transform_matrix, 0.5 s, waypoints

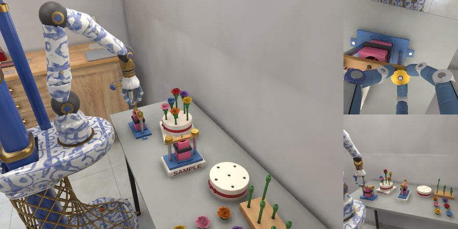R 359 64 129, 0 0 -100, 37 93 0, 22, tips 0 -19 145, 16 8 145, -16 12 145. Base. Camera 76 -1016 735, 35 77 -53, 90 -44 -5
matrix: -0.927 0.375 0.000 0.359 0.375 0.927 -0.004 0.064 -0.001 -0.004 -1.000 0.129; gripper: 0.022; thumb: 0.000 -0.019 0.145; index: 0.016 0.008 0.145; middle: -0.016 0.012 0.145
base: 0.000 0.000 0.000

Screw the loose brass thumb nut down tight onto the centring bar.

matrix: 0.002 1.000 0.005 0.360 1.000 -0.002 -0.004 0.062 -0.004 0.005 -1.000 0.130; gripper: 0.007; thumb: 0.000 0.001 0.134; index: -0.008 -0.003 0.129; middle: 0.007 -0.009 0.128
